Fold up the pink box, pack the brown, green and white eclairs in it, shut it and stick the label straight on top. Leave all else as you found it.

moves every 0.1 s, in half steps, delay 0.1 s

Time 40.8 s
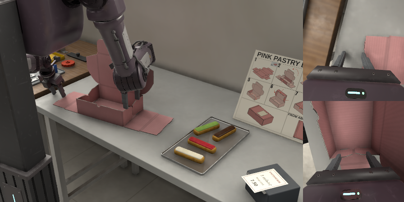C529 R473699594501600501550499586079e478630515 L382715650517594530587501450050e363634549

L512498492
L511494490
L512484488
L512476488
L516470488
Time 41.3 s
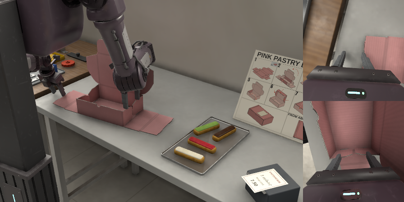C529 R473699594501600501550499586079e478630515 L383713649517594531587501450050e363634548

L516466488
L520464486
L522464485
L518478487
hold
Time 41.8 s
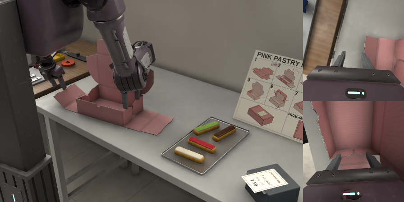C529 R473699594501600501550499586079e478630515 L385703648517594530587501450050e364633544

L507500492
hold
L509500491
L518492487
L530482479
L541486474
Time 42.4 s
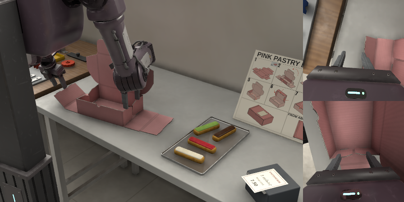C529 R473699594501600501550499586079e478630515 L386702647517594530587500450050e364633543

L547498469
L551514467
L544518472e498498490
L544498475504500498500e499496483
L545468474507500497500
